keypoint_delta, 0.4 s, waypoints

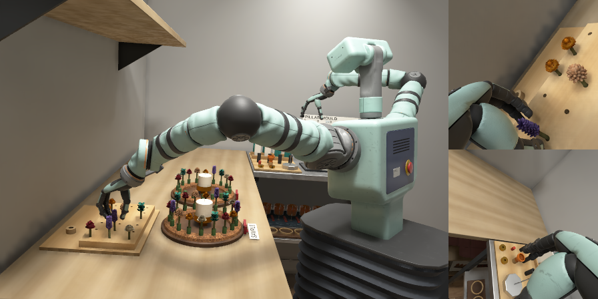R 405 144 1624, 0 100 0, -72 0 70, 81, tips 13 -10 103, 18 89 104, 3 90 105. L -268 381 919, 0 100 0, 99 0 -17, 29, tips 12 -19 104, 20 -60 105, 5 -60 105. Base. Camera 454, 1 20 98, 100 -7 0

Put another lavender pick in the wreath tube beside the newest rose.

R500500500501500500501500500 L500503500494501501506501498t500496500i500504500m500504500 B500500500
